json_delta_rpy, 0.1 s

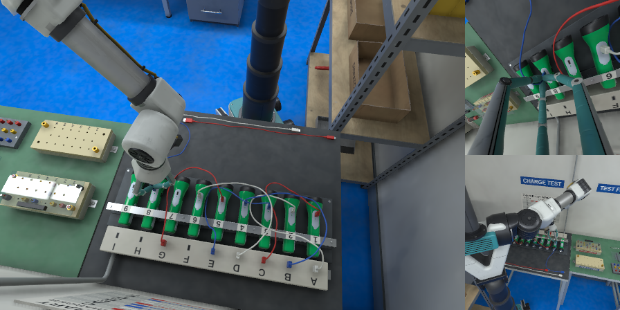R 367 -541 894, -12 -23 -97, 99 -4 -12, 1, tips 0 -6 199, 6 3 199, -6 4 200. Base. Camera 668 -429 1594, -39 17 -91, 40 92 0

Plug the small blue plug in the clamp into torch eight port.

{"arm": {"position": {"x": -1.5, "y": -1.0, "z": -2.1}, "rotation": {"roll": 1.3, "pitch": -0.7, "yaw": 0.0}, "grip": 0.00}}
